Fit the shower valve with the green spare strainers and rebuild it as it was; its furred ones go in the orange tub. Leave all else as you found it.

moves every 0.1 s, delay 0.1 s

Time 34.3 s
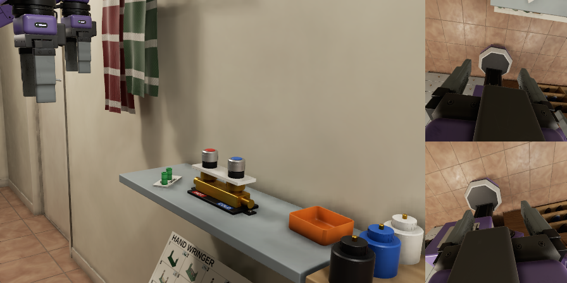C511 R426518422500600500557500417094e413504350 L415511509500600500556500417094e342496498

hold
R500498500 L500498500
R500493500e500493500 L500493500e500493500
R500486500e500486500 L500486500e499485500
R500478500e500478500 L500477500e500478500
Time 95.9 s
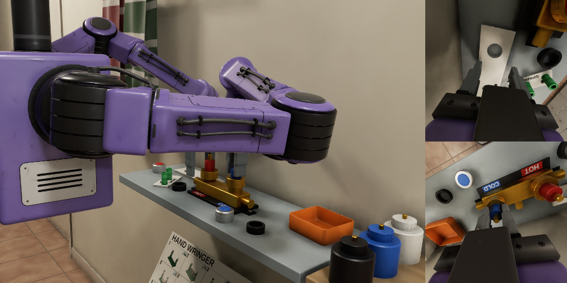C511 R515564476500600500457500590024e531522395 L493581527500600500421500438055e419488544

R500492500
hold
hold
hold
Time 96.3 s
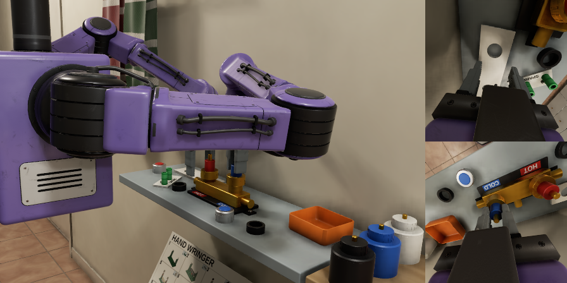C511 R515563476500600500457500590024e531521395 L493581527500600500421500438055e419488544

hold
R500496500 L501493490
R500493500 L503485480500501501500
R499486500 L506475468500508500500
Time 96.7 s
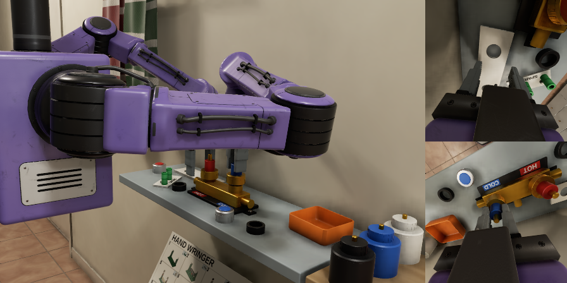C511 R515562476500600499457501590024e531520395 L493579524500600500421500439055e420486542

R500479499501501500500 L507470461500515500500
R501472498501507500500e500484499 L508465455500521500500e509488487
R505471495500515500500 L508463452500523500500
R514482486500520500500 L508465454500524500500
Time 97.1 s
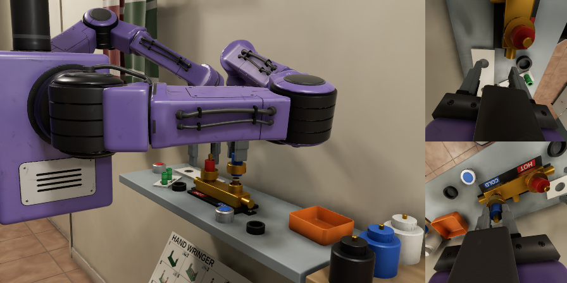C511 R515553476500600500464500593024e531515395 L497567510500600500410500457055e423481538

R524497477500522500500 L507469460500523500500
R529512472500522500500 L505476469500523500500
R530521472500521500500e501510469 L504483477499525501500
R527528474499521500500e501517472 L502491488499537501500
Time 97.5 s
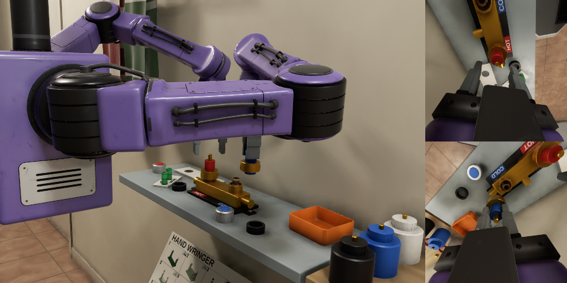C511 R525555467500600501490499600024e532514385 L499557497500600500401500486055e427479533

R525532477499521500500 L501497496499550500500e505519511
R521532481499522500500 L500499500500559500500e504521515
R517535484500522500500 L499502500500558500500
R510530489500522500500 L500500500500540500500
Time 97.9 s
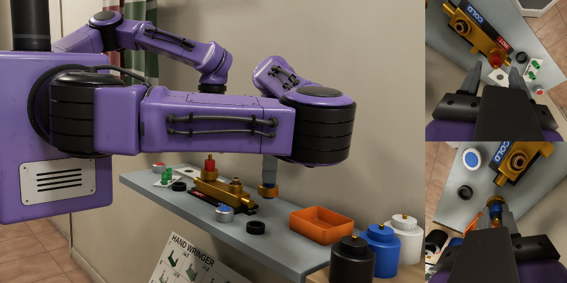C511 R533567460500600500517500599024e532521377 L499556496499600500413499549055e428486537

R505526494500520500500 L500500500500520500500
R501519498500514500500
R500513500
hold
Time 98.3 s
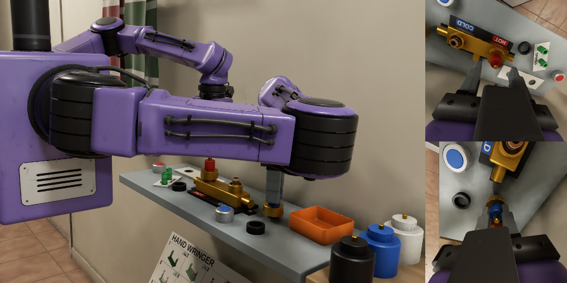C511 R535575459499600500536500593024e532523375 L499556496499600500423499564055e428487538

hold
hold
R500501500500500500518 L500507500
L500516500
L499526499
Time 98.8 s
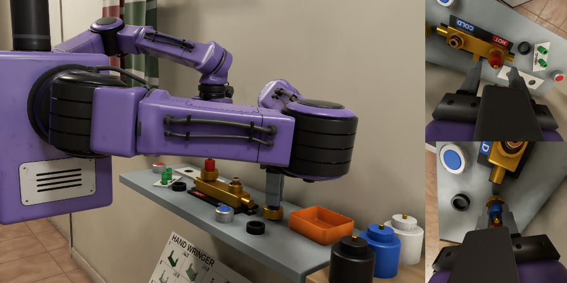C511 R535576459499600500536500593039e532523375 L499558496499600500423499564055e429488538

R500499500 L500531500e505517505
R500496500 L500531500
R500492500 L500526500
R500485500 L500518500500500499500
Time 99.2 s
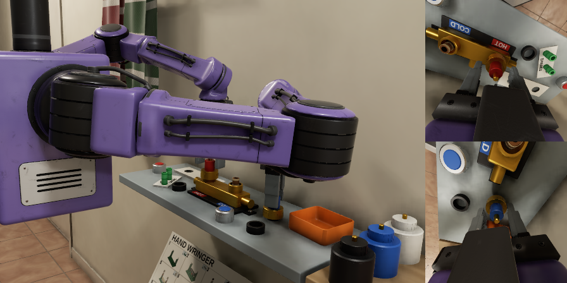C511 R535575459499600500536500593042e532523375 L500568496499600500423499564055e431494539

R499479500 L499511500
R499476500 L500505500
R499480500
R500487500
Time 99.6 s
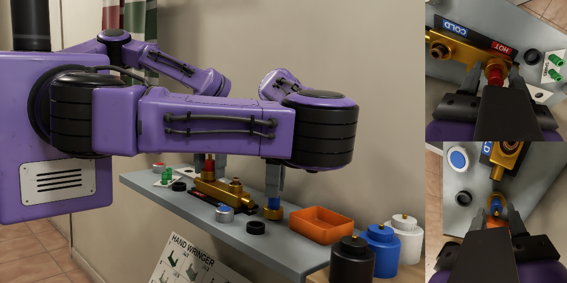C511 R535568459500600500536500593042e532518375 L499572496500600500423500564055e431495540

L500500500
hold
hold
L500500500500500500460
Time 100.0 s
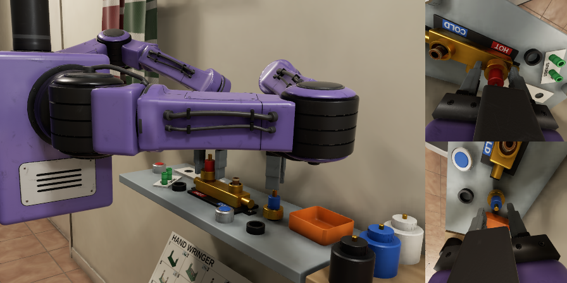C511 R535566459499600500536500593042e532517375 L499572496500600500423500564055e431495540

L500500500500500500460
L500500500500500500460
L500500500499500500490
L500500500499496500490
L500500500500477500490
